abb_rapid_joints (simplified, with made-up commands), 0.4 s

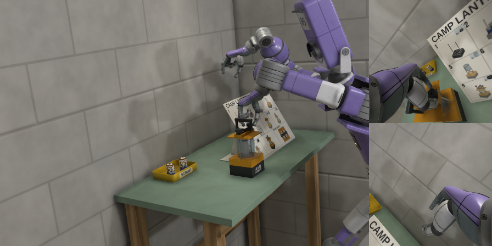R joints 114 79 -35 119 -115 98 -136, 465 -394 381, 32 -11 -94, 89 -30 34, 28, tips 16 17 124, 15 77 126, 6 44 74, -10 40 66. L joints 143 -4 -93 103 74 -89 89, 420 -151 198, 5 16 -99, -96 27 0, 17, tips 16 -24 124, 16 -69 125, 7 -44 71, -10 -40 63. Torso joints 388. Base. Camera 588 1597 643, 5 -97 -23, -99 -3 -11
T_ROB_R: MoveAbsJ [113.5,78.6,-35.1,118.5,-114.7,98.3,-135.8], v10, fine, tool0;
T_ROB_R: g_MoveTo 28.2;
T_ROB_R: Set_thumb [15.5,17.1,124.4];
T_ROB_R: Set_index [15.3,76.8,125.8];
T_ROB_R: Set_middle [6.4,43.7,74.3];
T_ROB_R: Set_ring [-9.8,40.0,66.0];
T_ROB_L: MoveAbsJ [142.8,-3.7,-93.4,103.3,74.3,-89.2,88.9], v10, fine, tool0;
T_ROB_L: g_MoveTo 17.4;
T_ROB_L: Set_thumb [15.8,-24.1,124.2];
T_ROB_L: Set_index [15.8,-68.9,124.9];
T_ROB_L: Set_middle [6.6,-44.1,70.8];
T_ROB_L: Set_ring [-9.7,-40.4,62.7];
Set_torso [387.8];
Set_base [0.0,0.0,0.0];

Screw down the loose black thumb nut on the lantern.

T_ROB_R: MoveAbsJ [113.5,78.6,-35.1,118.6,-114.8,98.3,-135.8], v10, fine, tool0;
T_ROB_R: g_MoveTo 28.0;
T_ROB_R: Set_thumb [15.6,16.9,124.4];
T_ROB_R: Set_index [15.3,76.9,125.8];
T_ROB_R: Set_middle [6.5,43.7,74.4];
T_ROB_R: Set_ring [-9.8,40.1,65.5];
T_ROB_L: MoveAbsJ [143.0,-12.3,-94.0,91.9,80.9,-102.7,107.0], v150, fine, tool0;
T_ROB_L: g_MoveTo 14.3;
T_ROB_L: Set_thumb [14.8,-23.8,124.2];
T_ROB_L: Set_index [15.1,-60.5,124.9];
T_ROB_L: Set_middle [6.6,-44.0,74.5];
T_ROB_L: Set_ring [-9.7,-40.4,66.5];
